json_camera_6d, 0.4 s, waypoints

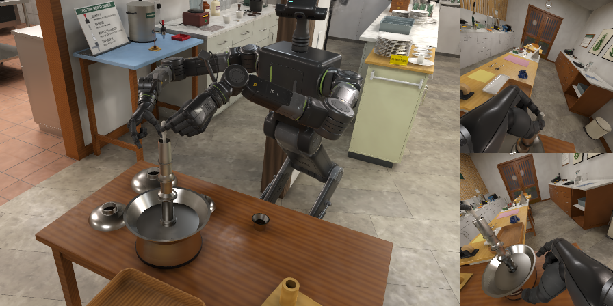R -256 -41 1209, 49 86 -15, -74 31 -60, 49, tips 15 3 125, 15 91 125, 7 44 74, -10 40 66, -21 39 59. L -166 -68 971, -85 44 29, 4 -50 87, 1, tips 16 -34 125, 16 -55 126, 6 -45 63, -10 -43 56, -22 -41 51. Base. Camera 856, 5 -86 -50
{"right": {"position": [-0.256, -0.041, 1.209], "rotation": [0.467, -0.403, -0.787, -0.739, 0.311, -0.598], "gripper": 0.049, "thumb": [0.015, 0.003, 0.125], "index": [0.015, 0.091, 0.125], "middle": [0.007, 0.044, 0.074], "ring": [-0.010, 0.040, 0.066], "little": [-0.021, 0.039, 0.059]}, "left": {"position": [-0.166, -0.068, 0.971], "rotation": [-0.531, -0.744, -0.405, 0.037, -0.498, 0.866], "gripper": 0.001, "thumb": [0.016, -0.034, 0.125], "index": [0.016, -0.055, 0.126], "middle": [0.006, -0.045, 0.063], "ring": [-0.010, -0.043, 0.056], "little": [-0.022, -0.041, 0.051]}, "base": [0.000, 0.000, 0.000]}

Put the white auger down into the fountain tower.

{"right": {"position": [-0.256, -0.042, 1.208], "rotation": [0.468, -0.402, -0.787, -0.739, 0.310, -0.598], "gripper": 0.049, "thumb": [0.015, 0.004, 0.125], "index": [0.015, 0.091, 0.125], "middle": [0.007, 0.044, 0.075], "ring": [-0.010, 0.040, 0.067], "little": [-0.022, 0.039, 0.059]}, "left": {"position": [-0.167, -0.051, 0.981], "rotation": [-0.532, -0.744, -0.404, 0.038, -0.498, 0.866], "gripper": 0.000, "thumb": [0.016, -0.048, 0.120], "index": [0.018, -0.041, 0.121], "middle": [0.006, -0.045, 0.063], "ring": [-0.010, -0.043, 0.056], "little": [-0.021, -0.041, 0.051]}, "base": [0.000, 0.000, 0.000]}
